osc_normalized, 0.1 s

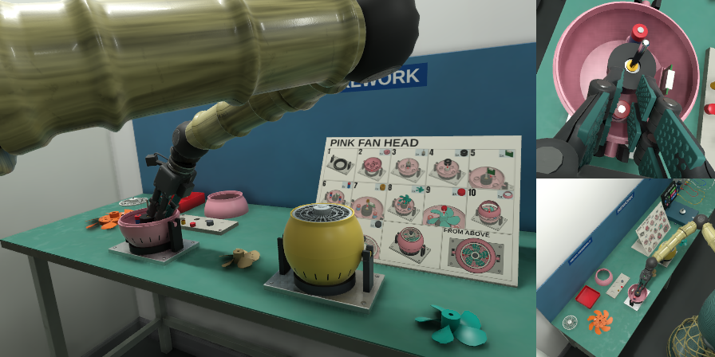R 655 99 110, -2 59 -80, 100 3 0, 16. Base. Camera 84 -605 366, 82 53 -21, 53 -85 -7

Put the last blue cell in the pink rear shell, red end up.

[0.002, -0.001, -0.003, -0.005, 0.003, 0.000, 0.99, 0.000, 0.000, 0.000]
